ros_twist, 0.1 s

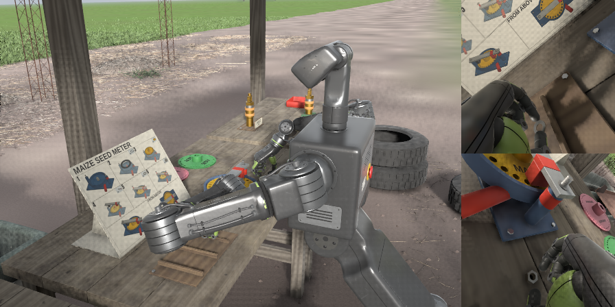R 381 -454 14, 0 0 -100, 78 63 0, 16, tips 17 26 107, 17 68 108, 7 44 74, -10 40 66, -21 39 59. L 383 70 18, 0 -1 -100, -100 0 0, 6, tips 18 -31 107, 18 -61 108, 6 -43 68, -9 -40 60, -21 -40 54. Base. Camera -180 1049 714, 40 -85 -35, -91 -42 -2

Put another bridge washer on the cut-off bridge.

right_twist: {linear: {x: 0.000, y: 0.000, z: 0.000}, angular: {x: 0.00, y: 0.00, z: 0.00}}
right_gripper: {position: 0.016}
right_thumb: {thumb_x: 0.000, thumb_y: 0.000, thumb_z: 0.000}
right_index: {index_x: 0.000, index_y: 0.000, index_z: 0.000}
right_middle: {middle_x: 0.000, middle_y: 0.000, middle_z: 0.000}
right_ring: {ring_x: 0.000, ring_y: 0.000, ring_z: 0.000}
right_little: {little_x: 0.000, little_y: 0.000, little_z: 0.000}
left_twist: {linear: {x: -0.001, y: -0.001, z: 0.045}, angular: {x: 0.00, y: 0.00, z: 0.00}}
left_gripper: {position: 0.003}
left_thumb: {thumb_x: 0.000, thumb_y: 0.000, thumb_z: 0.000}
left_index: {index_x: 0.000, index_y: 0.000, index_z: 0.000}
left_middle: {middle_x: 0.000, middle_y: -0.010, middle_z: -0.004}
left_ring: {ring_x: -0.009, ring_y: -0.014, ring_z: 0.004}
left_little: {little_x: -0.003, little_y: -0.011, little_z: -0.006}
cmd_vel: {linear: {x: 0.000, y: 0.000}, angular: {z: 0.00}}
